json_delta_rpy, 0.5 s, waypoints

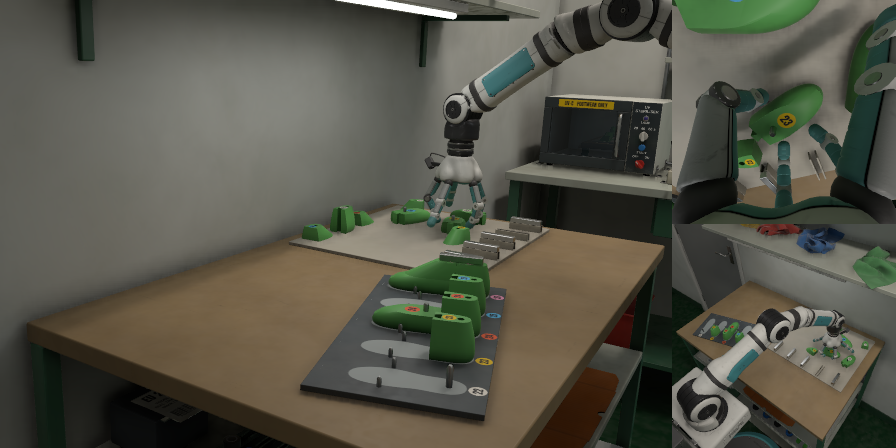R 733 -145 35, 0 0 -100, -97 -23 0, 69, tips 0 -42 147, 113 -37 129, 25 34 146, -25 35 146, -109 -36 133. Base. Camera 135 1314 385, 52 -82 -23, -84 -54 3

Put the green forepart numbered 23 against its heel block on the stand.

{"arm": {"position": {"x": -0.5, "y": 0.6, "z": -10.0}, "rotation": {"roll": 0.0, "pitch": -0.1, "yaw": 0.0}, "grip": 0.33, "thumb": {"thumb_x": 0.0, "thumb_y": 9.8, "thumb_z": 0.0}, "index": {"index_x": 0.0, "index_y": -0.3, "index_z": 0.4}, "middle": {"middle_x": -5.6, "middle_y": -7.6, "middle_z": 0.0}, "ring": {"ring_x": 4.6, "ring_y": -5.3, "ring_z": 0.0}, "little": {"little_x": -3.8, "little_y": -1.3, "little_z": -4.3}}, "base": {"forward": -0.1, "left": -0.1, "turn_left": 0.0}}
